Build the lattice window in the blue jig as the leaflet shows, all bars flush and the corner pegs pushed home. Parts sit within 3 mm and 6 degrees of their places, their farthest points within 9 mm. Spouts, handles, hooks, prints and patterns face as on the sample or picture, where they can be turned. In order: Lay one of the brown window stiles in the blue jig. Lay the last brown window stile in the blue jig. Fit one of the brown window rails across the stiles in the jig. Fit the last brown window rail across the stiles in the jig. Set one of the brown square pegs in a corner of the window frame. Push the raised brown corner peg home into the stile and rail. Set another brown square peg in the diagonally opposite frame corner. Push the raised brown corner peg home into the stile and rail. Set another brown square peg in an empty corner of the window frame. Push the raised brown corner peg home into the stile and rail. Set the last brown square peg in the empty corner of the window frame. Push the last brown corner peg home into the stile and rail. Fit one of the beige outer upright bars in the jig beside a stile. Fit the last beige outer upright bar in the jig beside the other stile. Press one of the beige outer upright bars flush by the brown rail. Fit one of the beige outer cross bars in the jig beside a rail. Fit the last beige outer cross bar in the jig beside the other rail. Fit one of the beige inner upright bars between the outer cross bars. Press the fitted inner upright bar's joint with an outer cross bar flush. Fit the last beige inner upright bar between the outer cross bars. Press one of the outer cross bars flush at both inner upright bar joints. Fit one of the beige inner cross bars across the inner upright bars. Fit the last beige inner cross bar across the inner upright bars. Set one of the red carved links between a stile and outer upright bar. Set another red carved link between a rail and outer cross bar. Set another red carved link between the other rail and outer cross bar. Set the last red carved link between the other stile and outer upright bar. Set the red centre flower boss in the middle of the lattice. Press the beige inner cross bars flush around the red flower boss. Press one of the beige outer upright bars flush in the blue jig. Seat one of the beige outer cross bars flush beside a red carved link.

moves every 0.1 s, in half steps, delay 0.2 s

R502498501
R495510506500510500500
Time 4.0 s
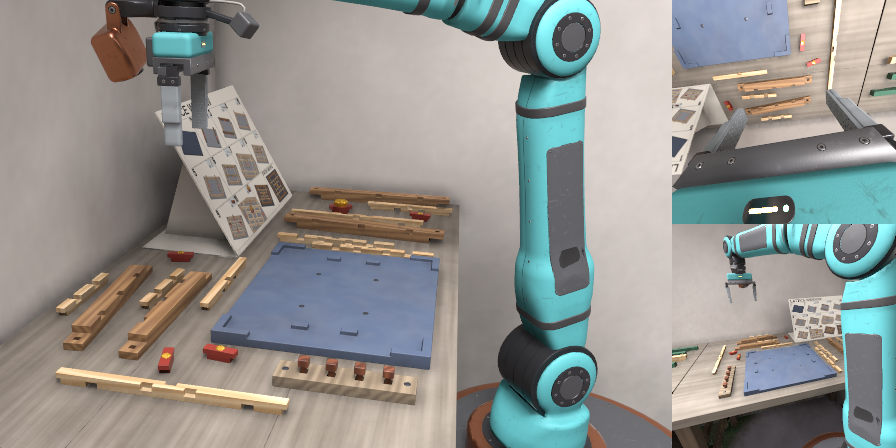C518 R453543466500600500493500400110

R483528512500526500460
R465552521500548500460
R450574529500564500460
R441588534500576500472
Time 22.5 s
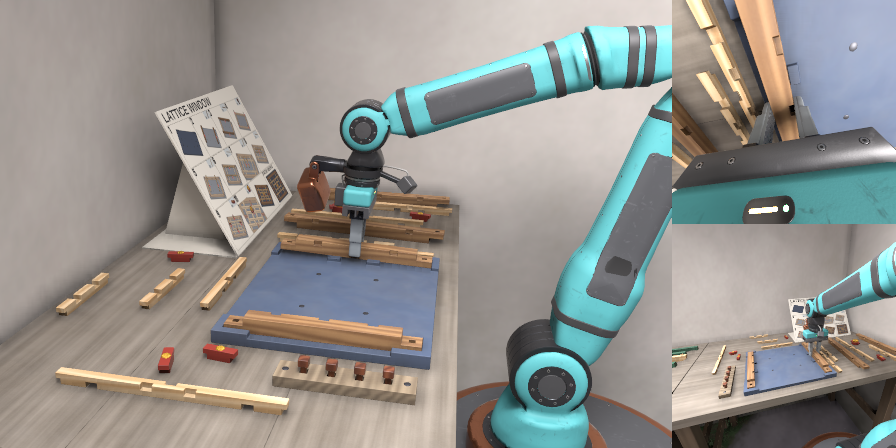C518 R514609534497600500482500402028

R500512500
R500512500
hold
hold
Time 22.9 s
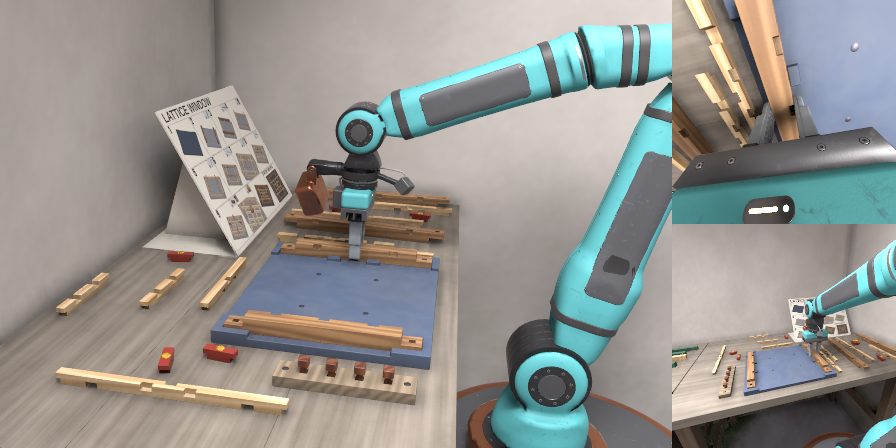C518 R514610534500600500482500402028

R503498499
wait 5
R503500499500500500510
R503500499500500500509
R503498499
hold
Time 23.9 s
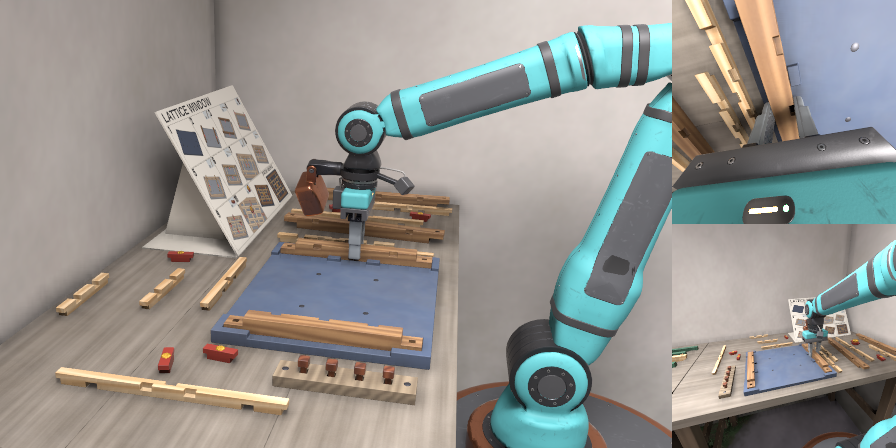C518 R514610534500600500482500402033

hold
hold
R502472501
R503446508
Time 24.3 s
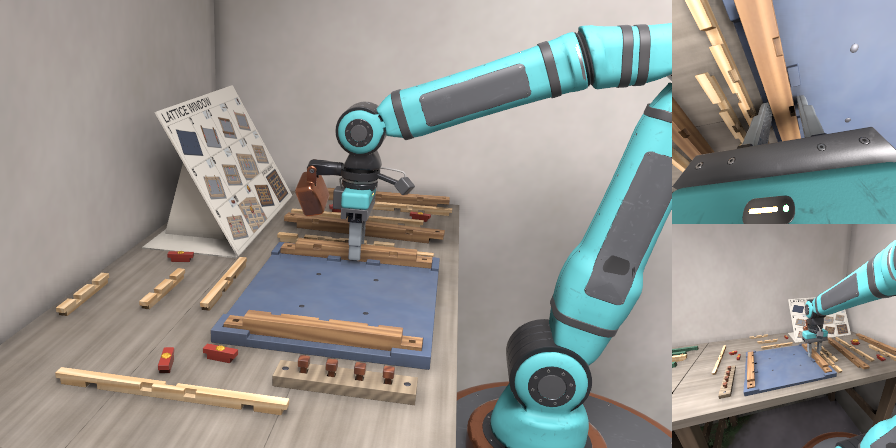C518 R514610534500600500482500402037

R506426538500502500500
R510428576
R513448611500504500500
R515470630500506500505
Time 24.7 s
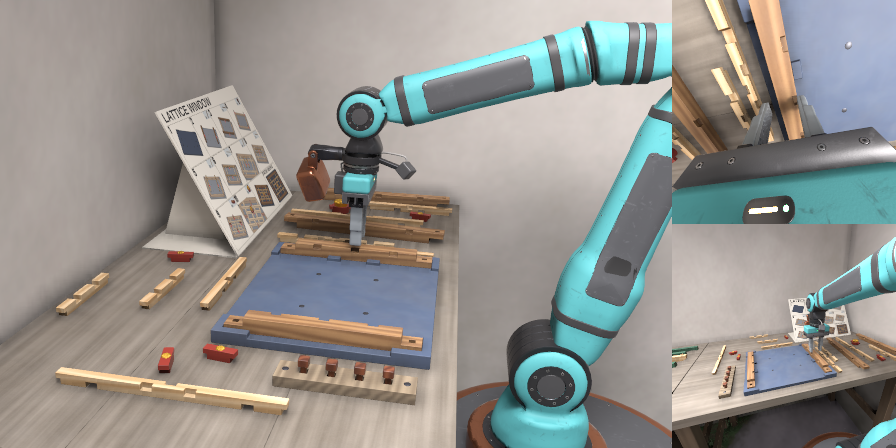C518 R514602537500600500481500402037

R518488638500508500500
R517500639
R516512637503506499500
R515526625503506499500
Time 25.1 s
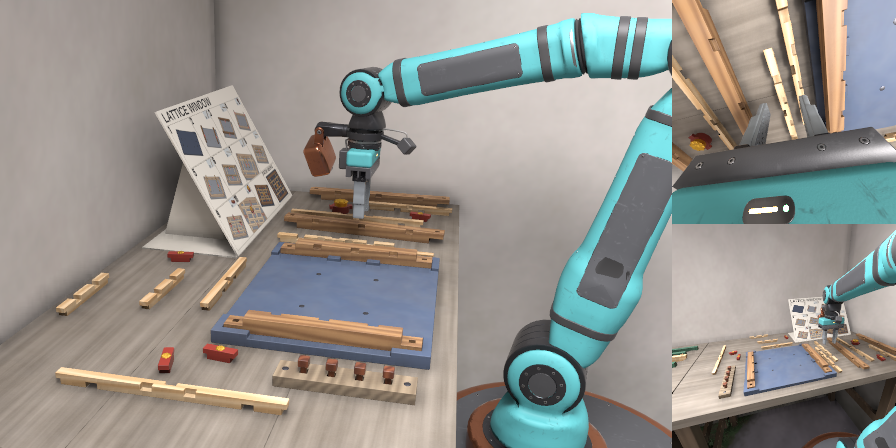C518 R517597558500600499478499403042

R513542593
R510550554
R505540522
hold
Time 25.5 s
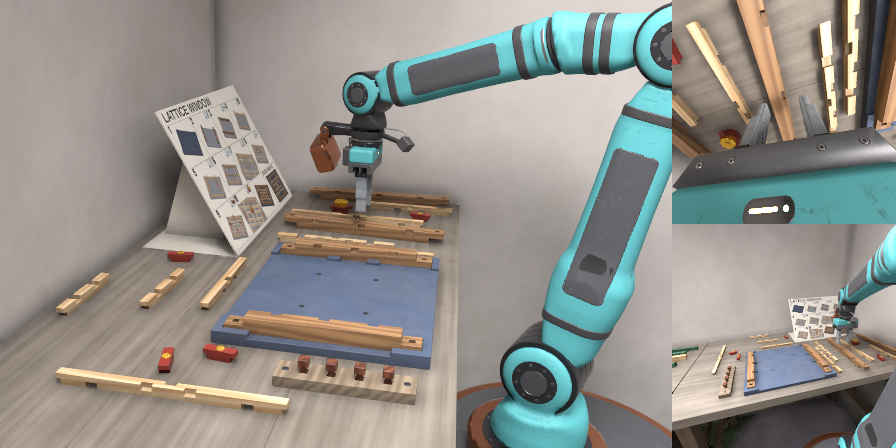C518 R519602577500600499475499403042

hold
hold
hold
R501514498
R501530498
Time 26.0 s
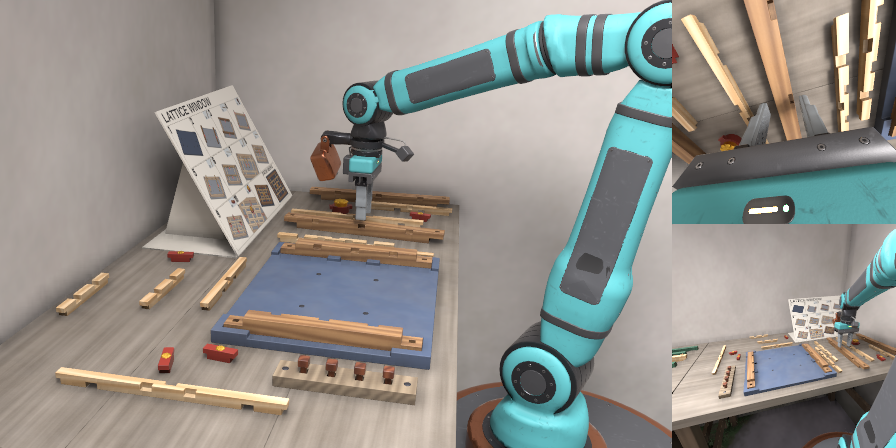C518 R519606579500600500475500403042

R503542499
R503542499
R503530499
R501518498
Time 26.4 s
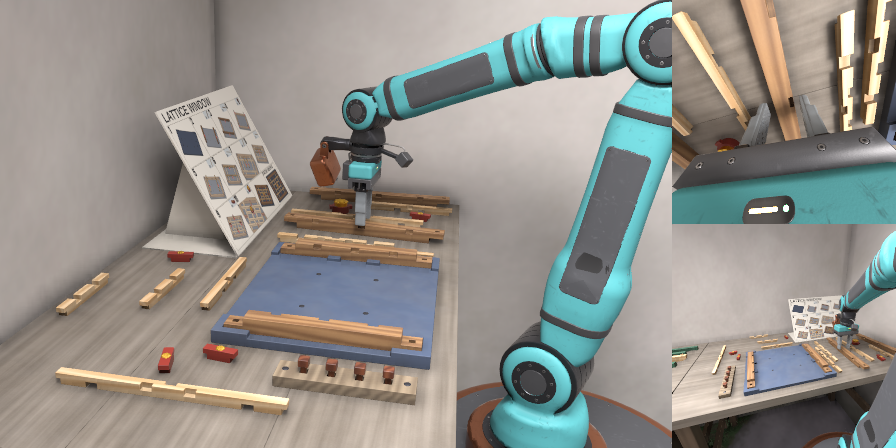C518 R519610579500600500475500403042

hold
hold
R502498501
R502498501500500500460
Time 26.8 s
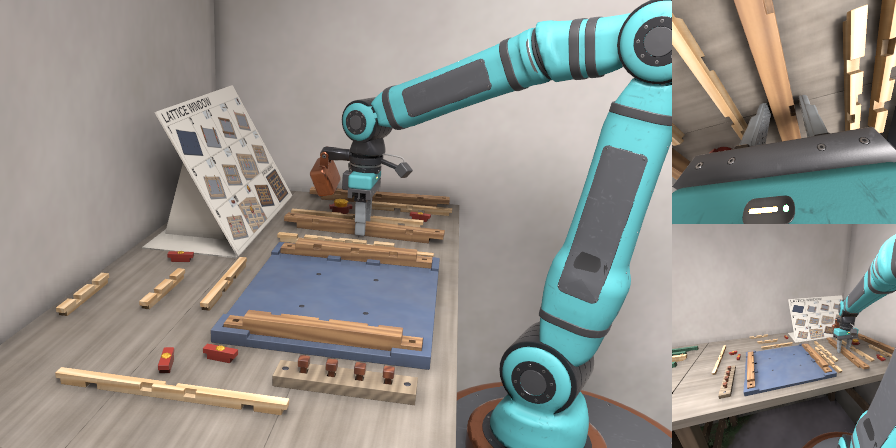C518 R519614578500600500475500403042

R502498501500500500460
R501498498500500500464
hold
hold
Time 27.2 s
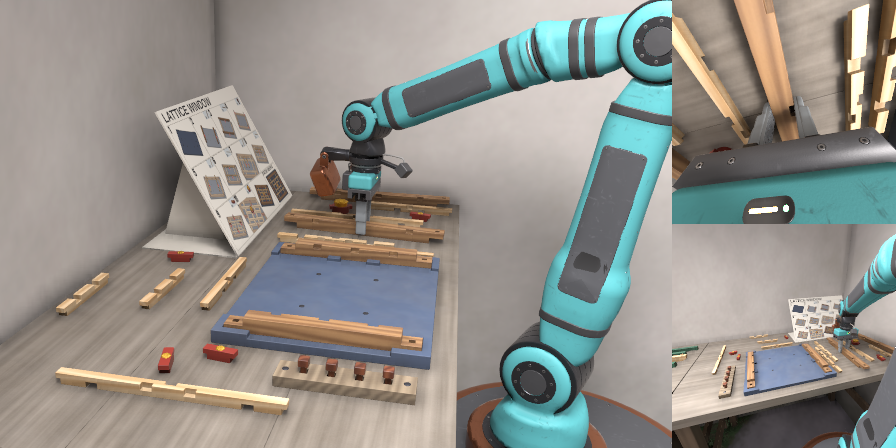C518 R519614579500600500475500403028

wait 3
R502470501
R503442495500502500500
R509414473502512501500
R515406443502528501500
R522422409500544500500
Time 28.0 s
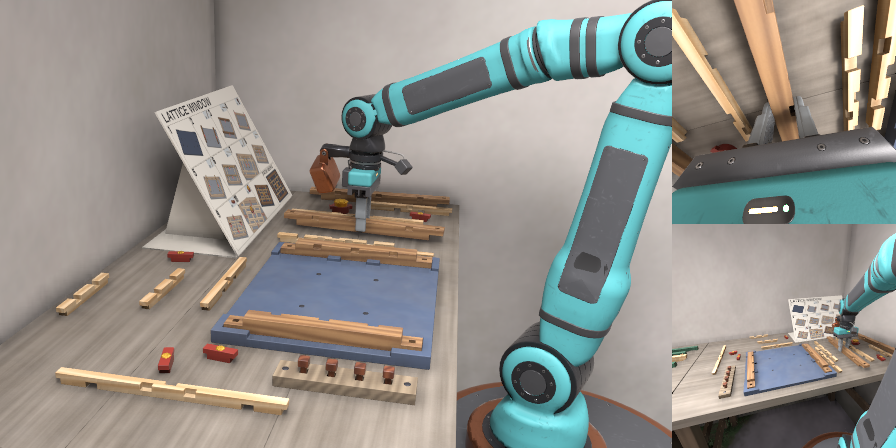C518 R519612579500600500475500403028

R526444382500556500500
R529470367497562501500
R532484362497566501500
R532494360497568501500
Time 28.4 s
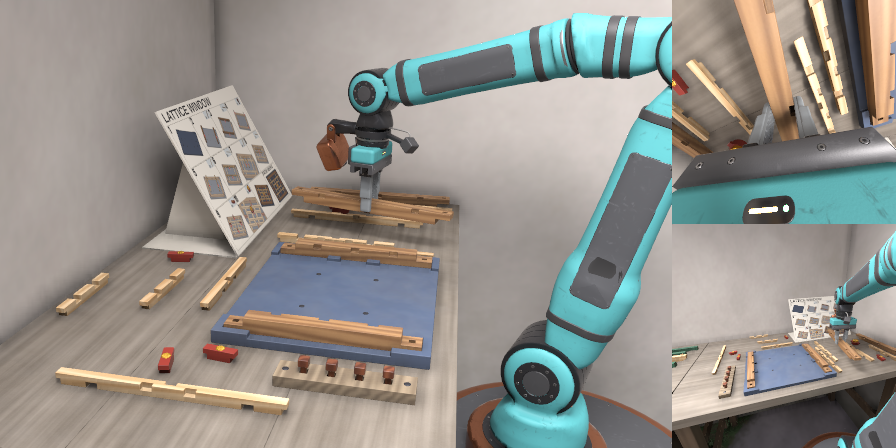C518 R521598569500600501459500409028

R532498360498568499500
R532500362498566499500
R531500364497566501500
R530500370497564501500
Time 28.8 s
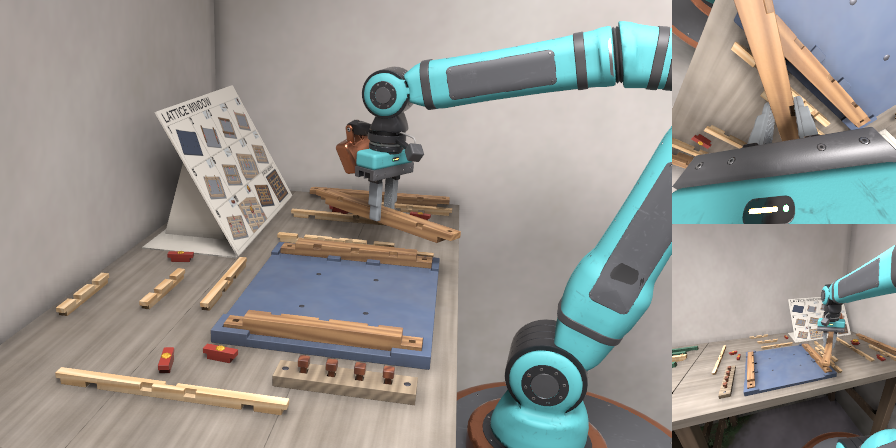C518 R526596543500600501424500434028

R528500374497562501500
R528500378498558499500
R526502379498556499500
R526504382498556499500
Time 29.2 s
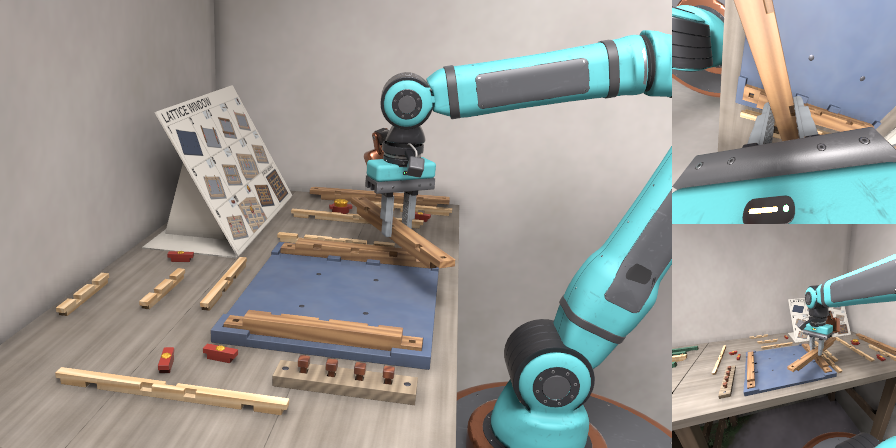C518 R531596521499600501406500467028

R526508382496556500500
R527516386496554500500
R520530414496540498500
R511542445498526499500
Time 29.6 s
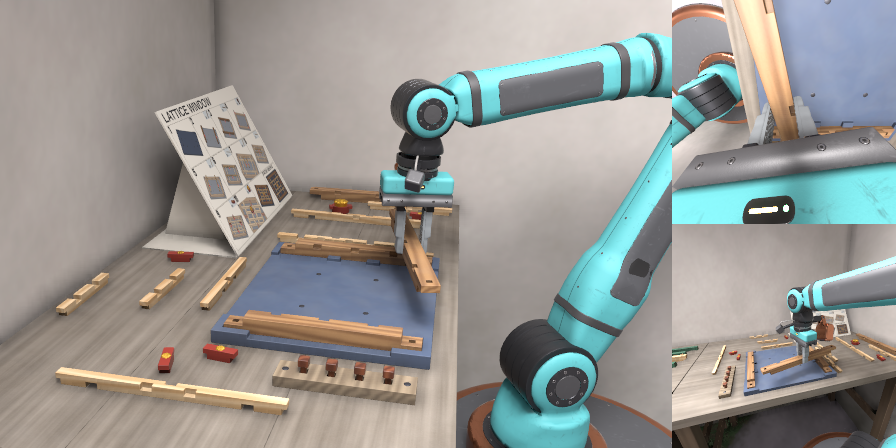C518 R535596502499600501400499499028

R503538475
hold
hold
R500500500
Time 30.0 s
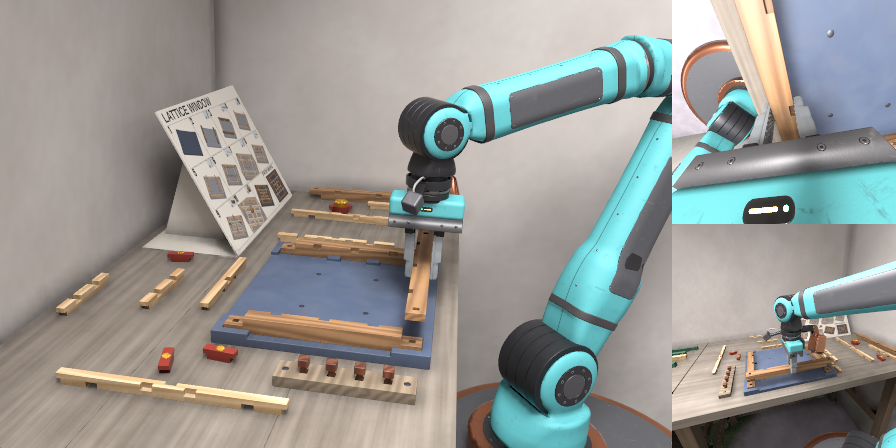C518 R538601491500600500402500518028

hold
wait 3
R501502498
R501504498
R501508498
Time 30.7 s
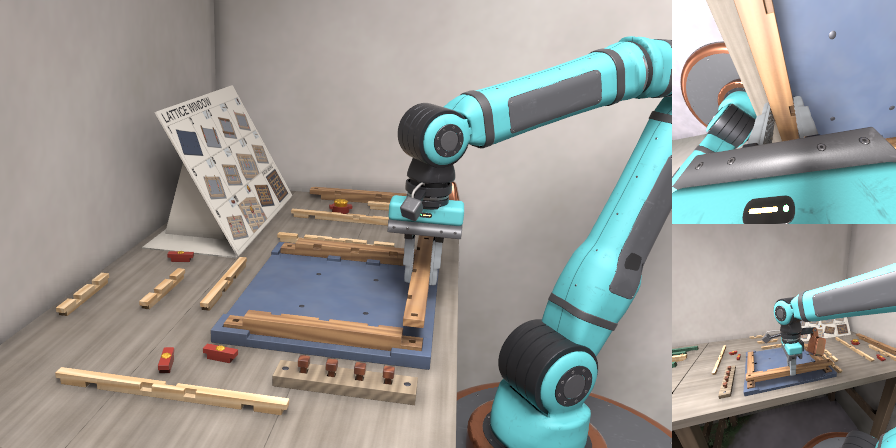C518 R537603490500600500402500518028

R500510500
R500510500
R500512500
R503510499
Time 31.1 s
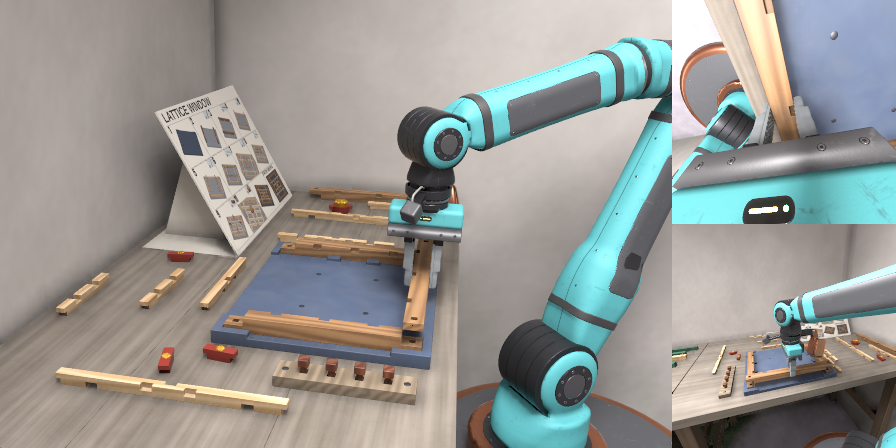C518 R537605490500600500402500518028

R503512499
R502510501
R500512500
R500510500
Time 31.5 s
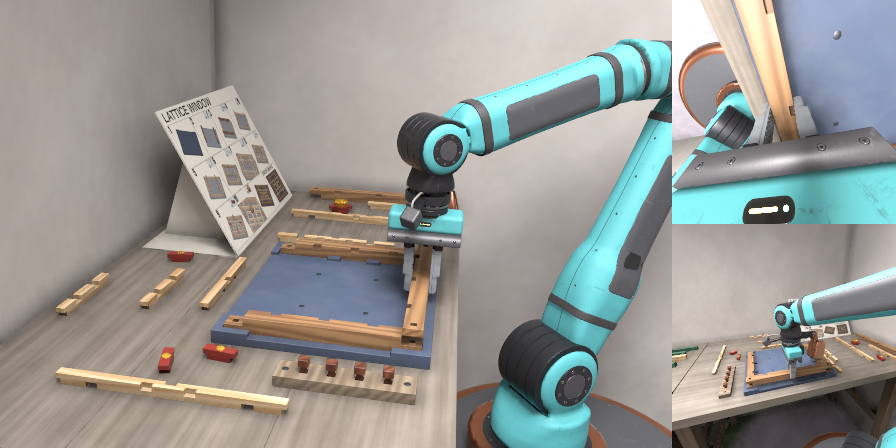C518 R538607490500600500402500518028

R501512498
R500510500
R500512500
R500512500
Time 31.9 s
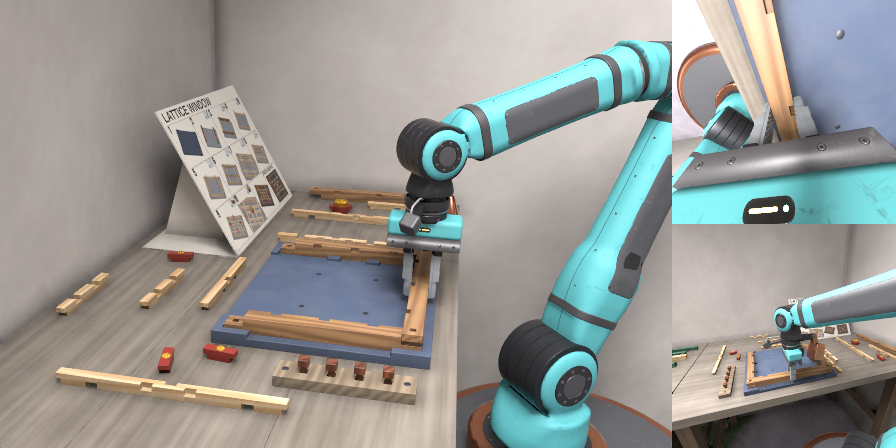C518 R537609490500600500402500518028

R503510499
R503508499
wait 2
R503504499500500500510
R503500499500500500509
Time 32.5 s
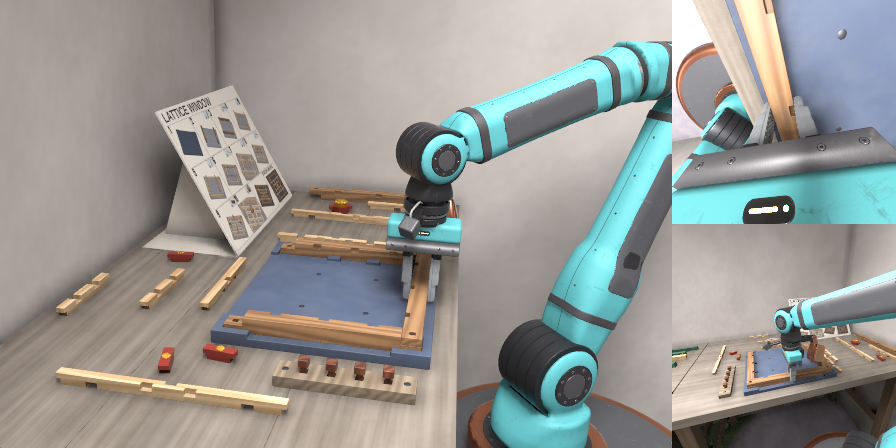C518 R537611490500600500402500518028

R503498499
hold
R500496500
hold
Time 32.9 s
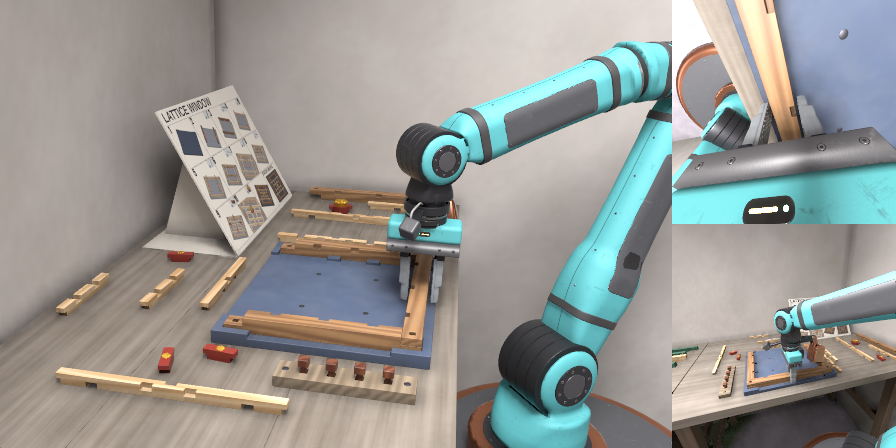C518 R538611490500600500402500518037

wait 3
R502470501
R501444507500496500500
R496426540500486500500
R492430576498474499500
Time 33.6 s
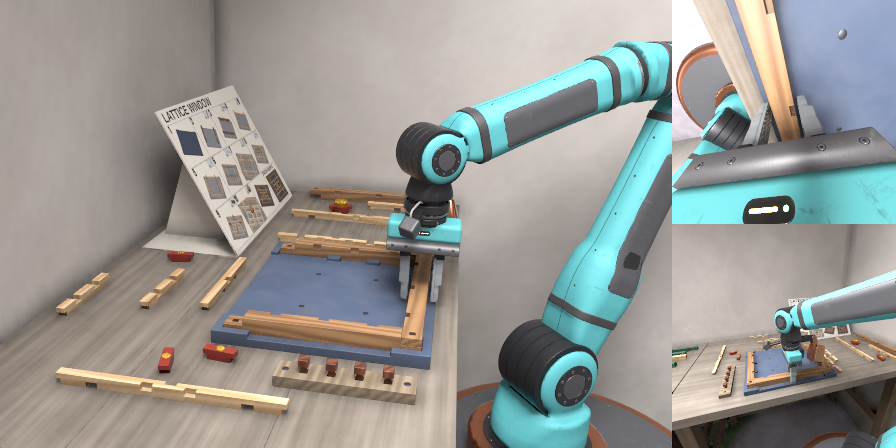C518 R537610490500600500402500518037

R489450606499466497500
R489466615501462498540
R487484618503462499540
R487492618503462499534
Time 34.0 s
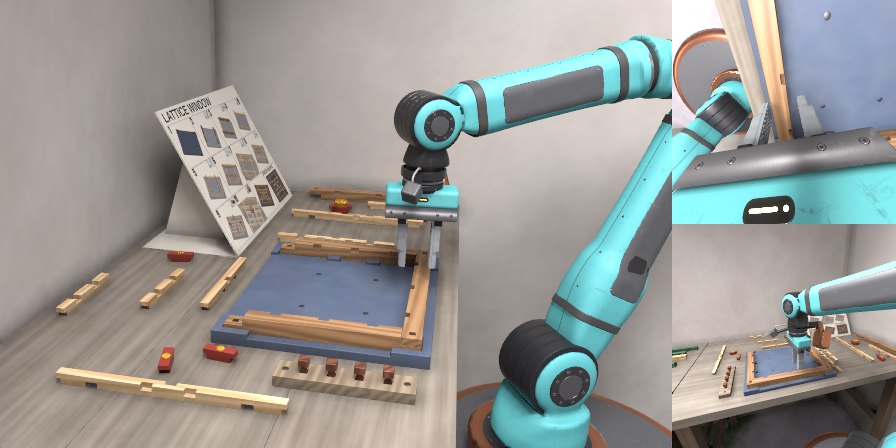C518 R536599500500600499400501507037

R487496623503462499500
R486498624504460497500
R486500629504458497500
R485500635504456497500
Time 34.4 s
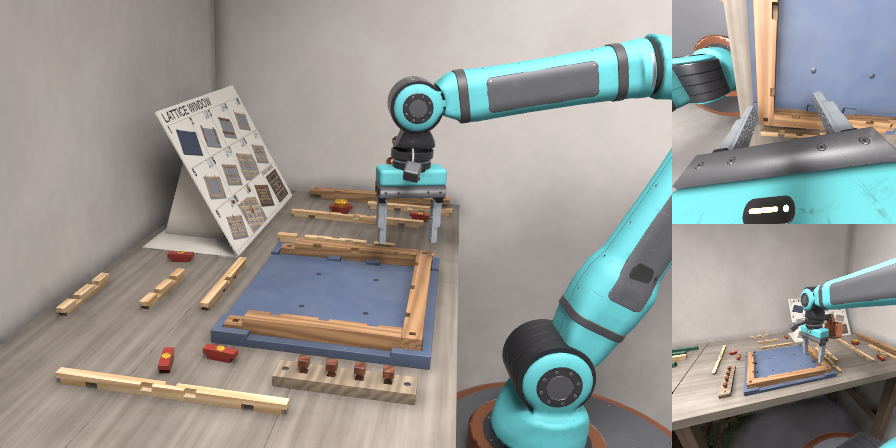C518 R535597517501600499401501488079

R485500641503456499500
R484500643504454500500
R483500645505454498500
R485500646505452498500
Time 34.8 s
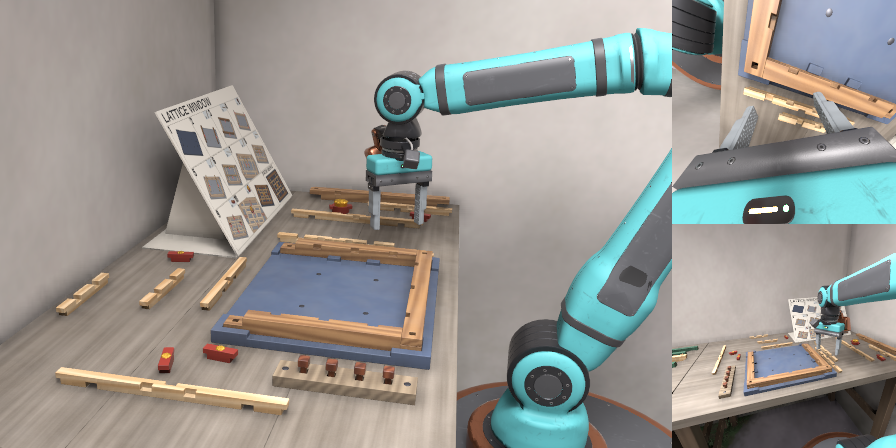C518 R532597541503600500408503461079

R485500646504454497500
R485500646504454497500
R485500646505454498500
R485500646505452498500
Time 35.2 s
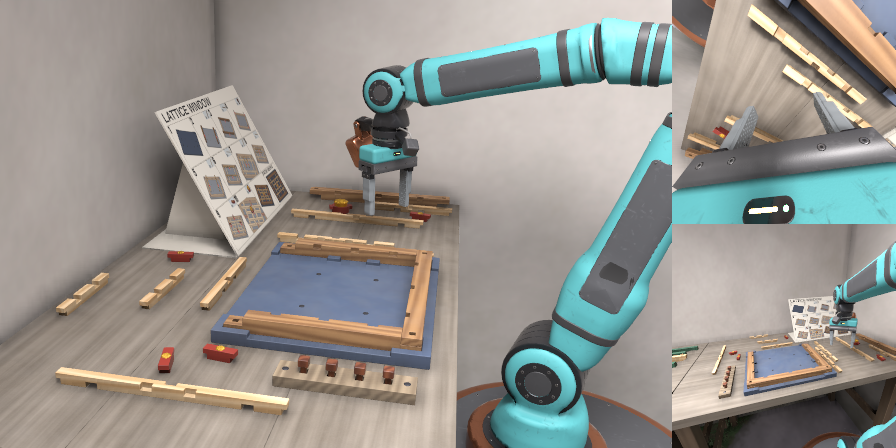C518 R529597564503600502422504438079

R485500646504452500500
R485500646504452500500
R484500643503454499500
R484502643505454498500
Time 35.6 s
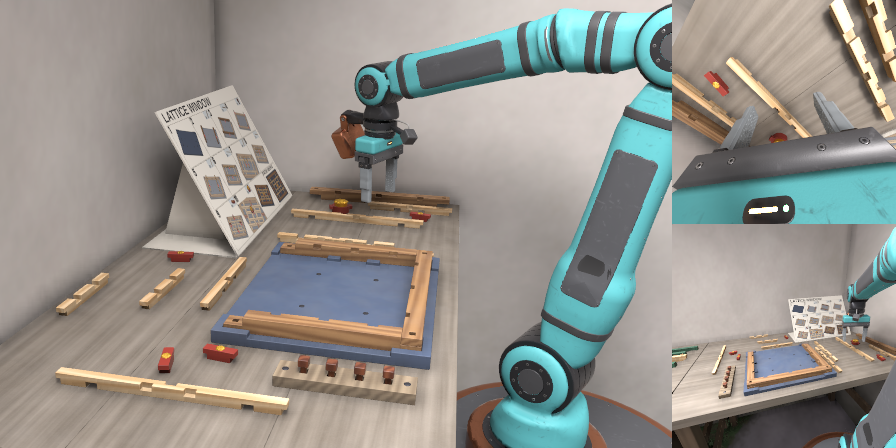C518 R526597588503600504441505420079

R484506643505454498500
R485518640504454500500
R486528629504458500500
R489544595503470499500
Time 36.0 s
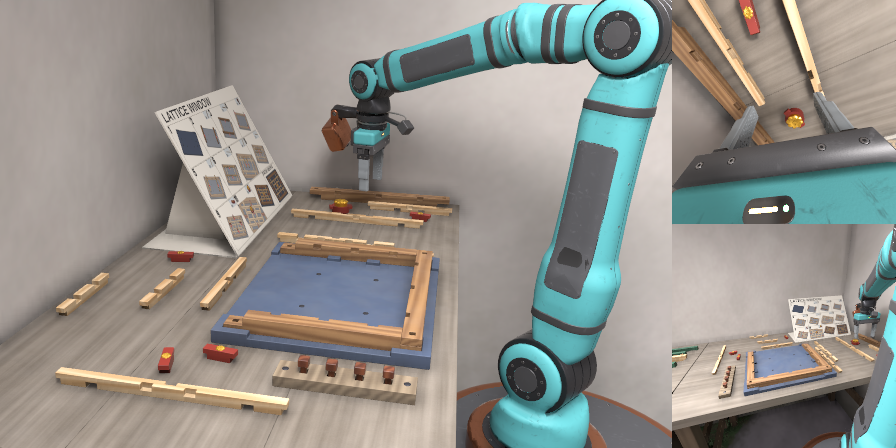C518 R524597612503600506464507407079

R493548556503482499500
R498540521
hold
hold
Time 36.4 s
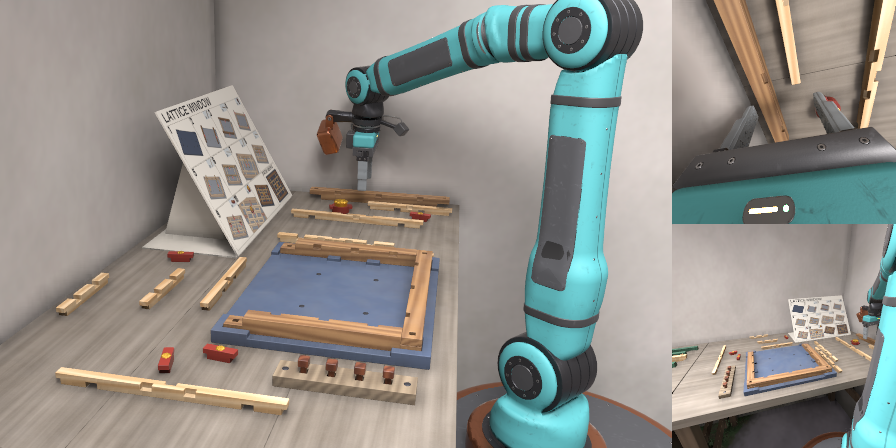C518 R522603630502600508483508402079

R501500498
hold
hold
hold
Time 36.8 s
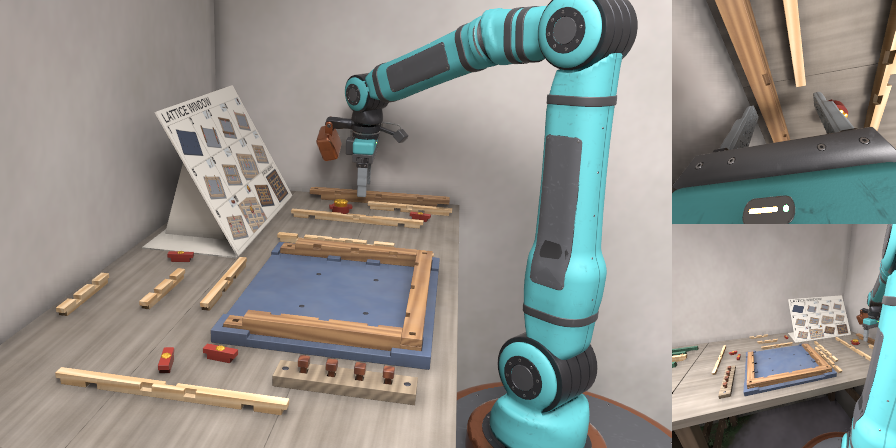C518 R522606631501600508484509402079

hold
R502496496
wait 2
R505502504495498502500
R509508509492498503500
R508516511492498503500
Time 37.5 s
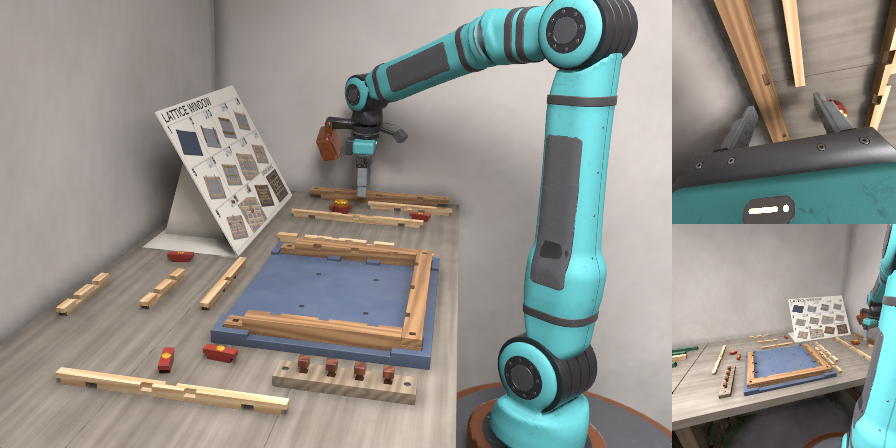C518 R521606631501600508484509402079

R506524505
R503528499
R501530498
R501524498
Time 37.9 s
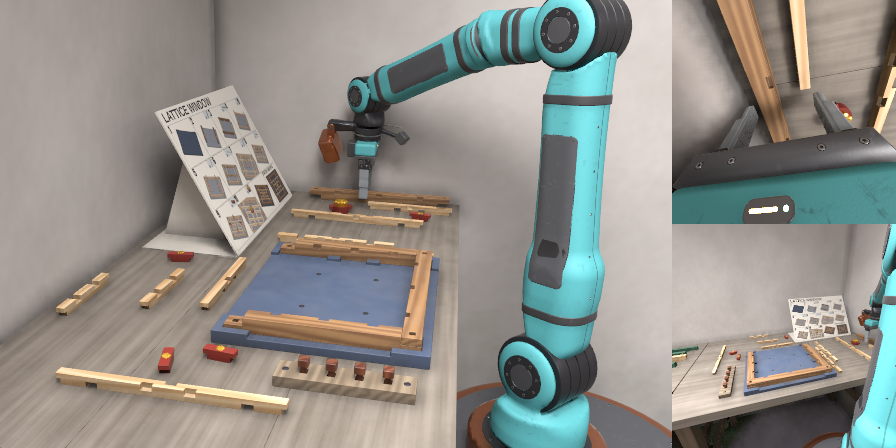C518 R522609632500600505485504401079

R501516498
hold
hold
hold
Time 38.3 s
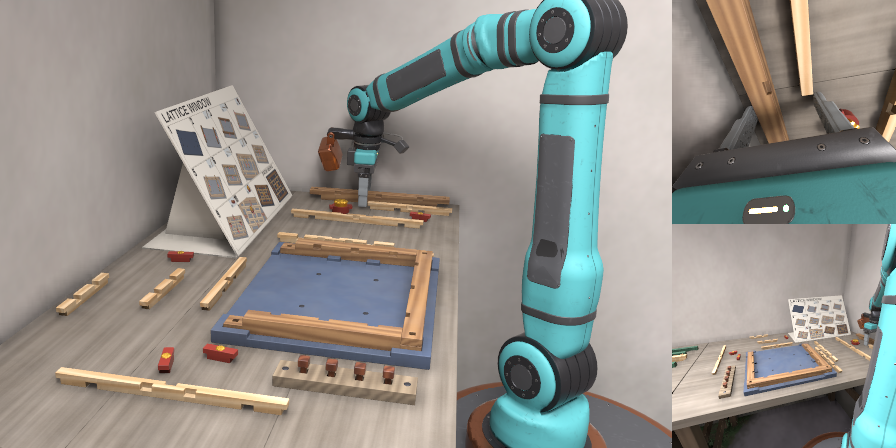C518 R522613632500600504485504401079

R503498499500500500460
R503498499500500500460
R503498499500500500460
R501498498500500500460
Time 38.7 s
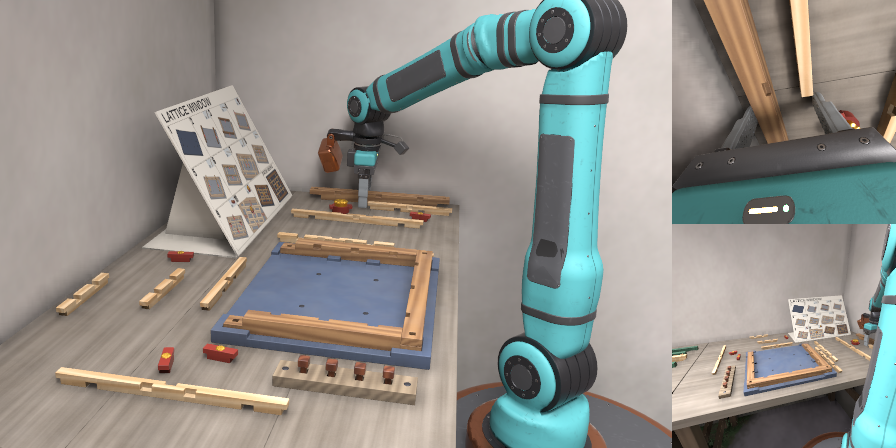C518 R522614632500600505485504401075

R501498498500500500490
R501498498500500500490
R501498498500500500490
hold
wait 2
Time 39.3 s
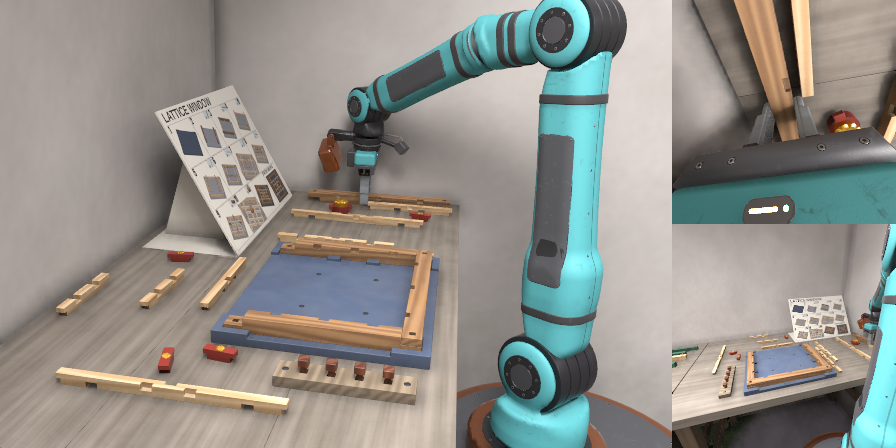C518 R522614632500600504485504401028

hold
R503470499
R501442494
R493414472500492500500
R484406446500484500500
R471422413500472500500
R463444389500466500500
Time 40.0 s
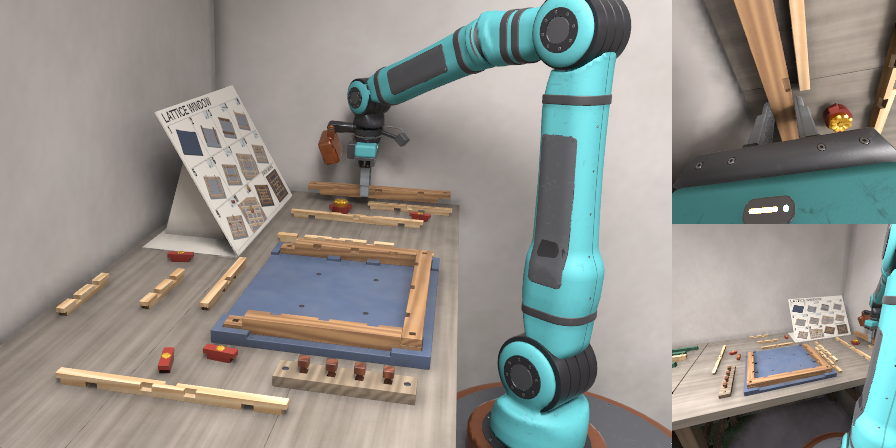C518 R522607631500600504486504401028

R459468373498460499500
R457484368497460501500
R457492365497458501500
R457496365497458501500
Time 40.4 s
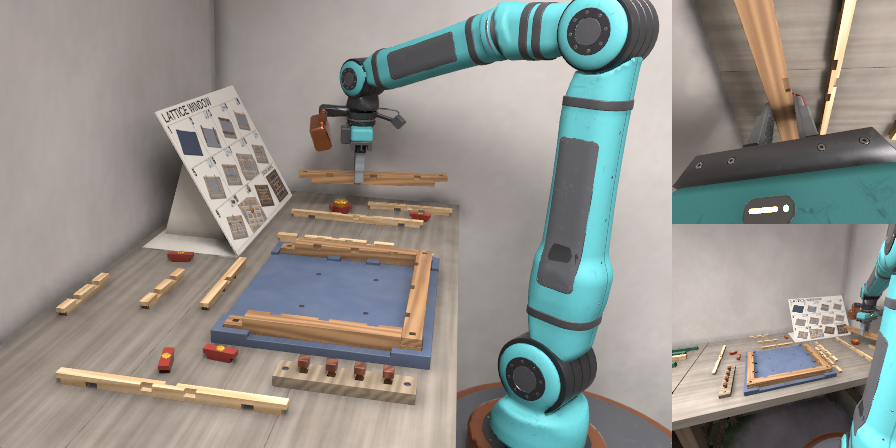C518 R516597615500600505504505400028

R457498365497458501500
R457498365497458501500
R455500365497458501500
R455498365498458499500
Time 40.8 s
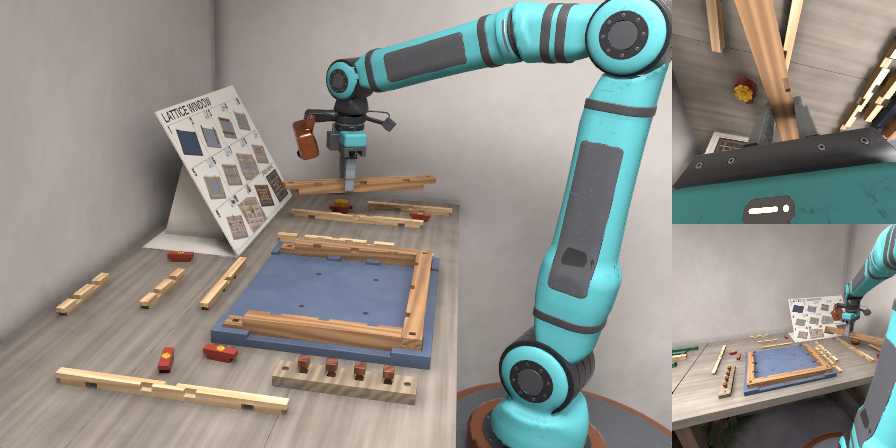C518 R510596596499600504525504403028

R455498365498458499500
R457498365498458499500
R457500365496458500500
R457498365496458500500
